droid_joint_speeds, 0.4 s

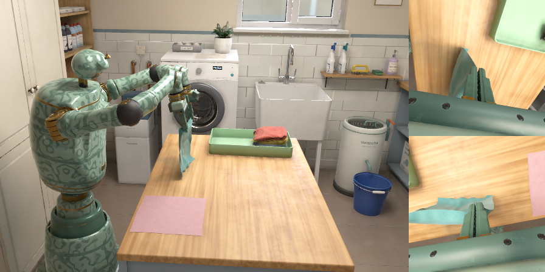R joints 118 21 -84 88 133 -120 -71, 554 -75 232, 24 -1 -97, -2 -100 0, 1. L joints 119 30 -90 93 130 -111 7, 563 125 212, 25 -2 -97, 97 -3 25, 2. Torso joints 259. Base. Camera 703 -1603 778, -4 93 -36, 100 5 1

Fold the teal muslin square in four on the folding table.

[-0.07, 0.11, -0.06, 0.39, -0.05, 0.11, 0.21, 1.00, -0.07, 0.13, -0.05, 0.38, -0.09, 0.11, 0.19, 1.00, 0.000, 0.000, 0.000, 0.000]
